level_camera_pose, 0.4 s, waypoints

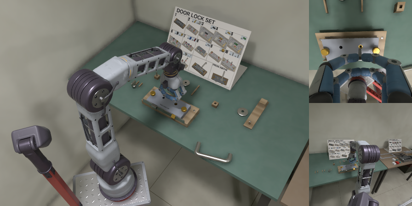R -19 1017 866, 0 100 0, 80 0 -61, 3, tips 19 -10 130, 18 9 130, -18 5 129, -18 -6 129. Base. Camera 1143, -8 77 63, 100 10 0
R495754467500600500580500439003t500500500i500500500m500500500r500500500 B500500500

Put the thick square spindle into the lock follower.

R496760466501600498579498439000t500508495i500488493m500491494r500510494
